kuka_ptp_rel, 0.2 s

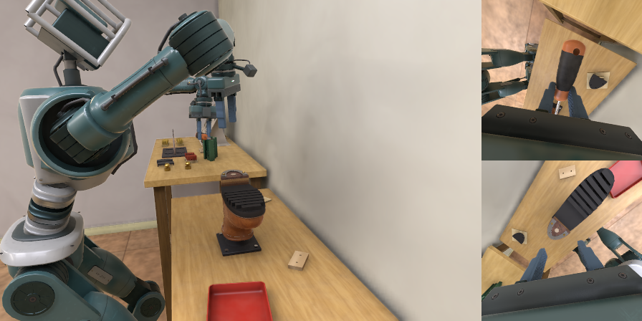R joints 127 38 -98 105 -60 90 -68, 403 -116 378, 8 10 -99, -70 -71 -12, 60. L joints 120 55 -112 98 -65 91 -50, 443 269 278, -9 -11 -99, 100 -1 -9, 25. Torso joints 329. Base. Camera 100 -932 469, 37 90 -23, 92 -39 -3

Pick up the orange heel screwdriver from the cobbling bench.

R: PTP_REL {A1 1.36, A2 0.24, A3 -0.78, A4 0.16, A5 0.31, A6 -2.16, A7 14.00}
L: PTP_REL {A1 -0.77, A2 -3.88, A3 0.50, A4 -3.04, A5 5.17, A6 -0.47, A7 14.08}
L: GRIP(0.2)
